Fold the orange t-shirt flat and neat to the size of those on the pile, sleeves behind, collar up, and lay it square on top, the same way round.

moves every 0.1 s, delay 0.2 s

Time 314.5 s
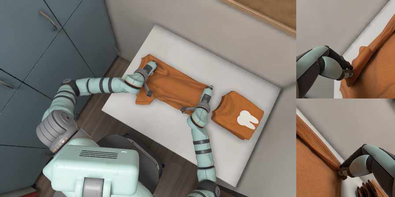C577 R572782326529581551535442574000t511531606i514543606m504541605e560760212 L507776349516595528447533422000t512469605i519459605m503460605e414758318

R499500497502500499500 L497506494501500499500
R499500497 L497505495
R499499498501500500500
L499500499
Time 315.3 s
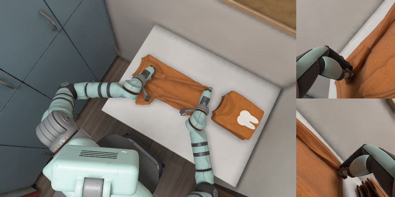C577 R572783325530579553534439572000t511531606i514543606m504541605e559762210 L505781347517594529447534422000t512469605i519459605m503460605e411759316

Rt502505498i503502500m500509501 L500497499t501497498i499496500m500490501
R500497499t501485499i502520501m500520501 Lt501516500i499478501m500476501
R499497499t501478499i502525500m500528500 L499497499t501524500i500473501m500473501
R499497499t501475499i501524499 Lt500524500i499476499m500480500
Rt500485499i501513498m500513499 Lt500513499i500486498m500489499
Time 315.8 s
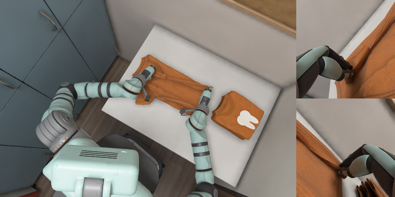C577 R572782325530579553534439572013t512527605i517553607m503553606e559762210 L505780347517594530447534422014t513474605i518449607m503445606e411759316

Rt500489499
Rt500491500i500501500
Rt500490500 Li500499500
Rt500490500
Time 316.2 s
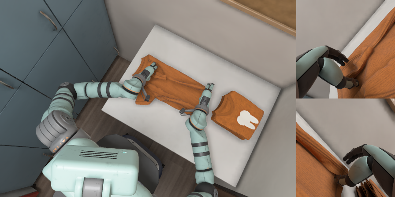C577 R571781325530579553534439572046t513513604i518571605m503571605e559761210 L505780347517594530447534422049t513492604i518430605m503430605e411759316

Rt500489500
hold
Rt501489500
Rt501488500
hold
Rt501488500
Rt501487499
R501501500497500501500 L502498500498500501500
R500500500495500503500t501487499 L503497500496500503500
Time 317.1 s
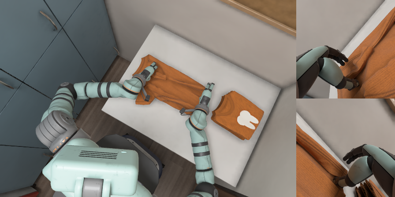C577 R571781325530579553534439572048t513510604i517570606m503571605e559761211 L505780347517594530447534422050t513492604i518429605m503430605e411759316

R500499500493500504500 L504497501494500504500
R500498500491500505500 L504497502493500504500
R500497501489500506500 L504497501492500504500
R500495501488500506500t500495500 L504496500491500505500
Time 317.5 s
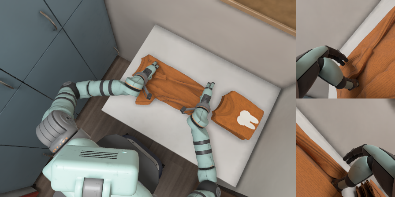C577 R571780325525586545537449578055t513503604i517570606m503571605e562758213 L507780347512597521446524420050t513492604i518429605m503430605e415759317

R499494501488500507500t500499500e509485516 L504497500491500506500e515495507
R499495501487500508500t499507501 L505497500490500506500
R499496501485500508500t499509501 L505498499489500506500
R499496502484500508500 L505498498488500506500
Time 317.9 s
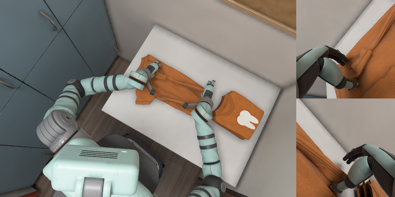C577 R571779325515595527542469585058t513500604i517570606m503571605e566752220 L509779347504600507444508417050t513492604i518429605m503429605e422758319

R499496502484500509500t500505500 L505498497488500507500
R498496501483500510500 L505498496488500507500
R497496499483500510500 L504499496488500507500
R497497498485500509500 L503499496489500506500
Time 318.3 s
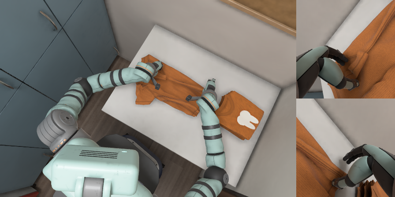C577 R570779326501600503544497590051t513508605i517570606m503571605e566746230 L511779345493599488444486418050t513492604i518429605m503429605e431756321

R497498497489500506500 L500498495493500504500
R497498496494500503500 L498498494496500502500
R496498493 L496498493
R496498492499500500500 L495498492
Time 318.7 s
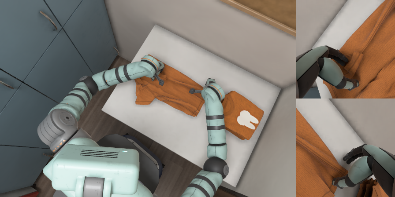C577 R569779324492599486543517589050t513508605i517570606m503571605e565741236 L511779343487596476446473421050t513492604i518429605m503429605e435755322

R496499491 L495498492
R495499491 L496498492
R496499492 L496498492
R497499494 L497498493500500501500
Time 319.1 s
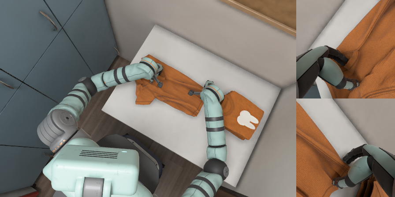C577 R567779321492598485543517589050t513508605i517570606m503571605e566743233 L509779340487596476446473421050t513492604i518429605m503429605e433756321

R498499496 L498498496
hold
hold
R499498498 L498499497
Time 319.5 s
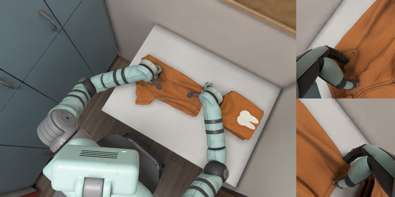C577 R566779319492598485543518589050t513508605i517570606m503571605e566744232 L508779339486596476446472421050t513492604i518429605m503429605e433757320

R497499496 L497498495
R496499494 L496497493
R496499493 L495497491
R496499492 L495498490
R496500491 L495498489
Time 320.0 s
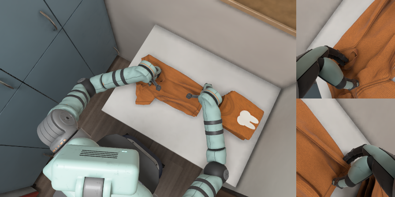C577 R565779318492598485543517589050t513508605i517570606m503571605e566745230 L507779337486596476446472421050t513492604i518429605m503429605e431758320

R495500491 L494497488
R495499491 L493497488
R496497491501500500500 L493497489501500500500
R496496492502500499500 L494496489501500499500
